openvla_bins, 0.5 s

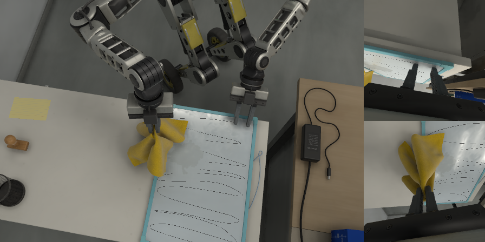R -75 18 890, 2 59 81, 100 -3 0, 8. L 196 2 1063, -13 90 43, 98 18 -7, 30. Camera 1017, -1 -35 -94

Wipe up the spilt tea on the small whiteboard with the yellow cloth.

36 110 130 135 136 148 15 128 128 128 128 128 128 69
